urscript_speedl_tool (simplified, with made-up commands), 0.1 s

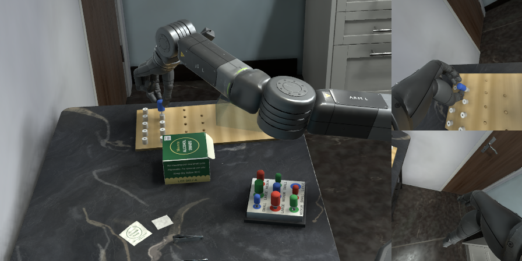R 252 560 1541, 0 100 0, -88 0 47, 96, tips 15 -12 123, 21 106 124, 4 106 125, -13 107 122, -28 104 102. L -126 732 1272, -2 100 -3, 61 -1 -79, 22, tips 15 -28 124, 23 -65 125, 7 -65 125, -10 -40 66, -21 -39 59. Camera 796, -3 55 84, 100 5 0

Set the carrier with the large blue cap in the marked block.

right: speedl(in_tool([0.004, -0.001, -0.001, 0.00, 0.00, 0.00]), a=5)
right: rq_move(0)
right: set_thumb([0.000, 0.000, 0.000])
right: set_index([0.000, 0.000, 0.000])
right: set_middle([0.000, 0.000, 0.000])
right: set_ring([0.000, 0.000, 0.000])
right: set_little([0.000, 0.000, 0.000])
left: speedl(in_tool([-0.001, 0.001, 0.007, 0.00, 0.00, 0.00]), a=5)
left: rq_move(217)
left: set_thumb([0.000, 0.000, 0.000])
left: set_index([0.000, 0.000, 0.000])
left: set_middle([0.000, 0.012, 0.000])
left: set_ring([0.000, 0.000, 0.000])
left: set_little([0.000, 0.000, 0.000])
